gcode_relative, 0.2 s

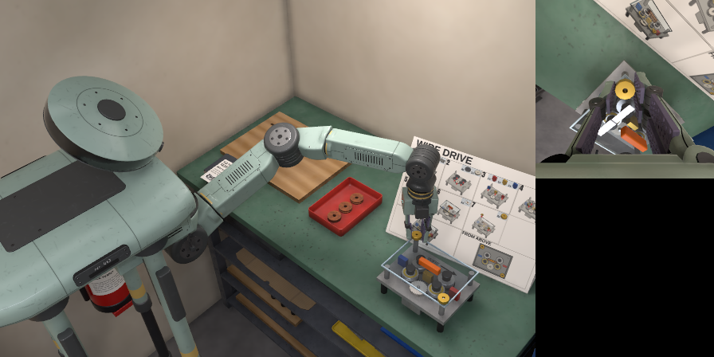R 732 -359 137, 0 0 -100, 75 -66 0, 26. Camera -169 -1031 1335, 42 62 -66, 77 -63 -10

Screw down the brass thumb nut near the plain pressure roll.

G91 G1 X0.0 Y0.0 Z0.0 A-0.1 B0.4 C-23.3 S18.0
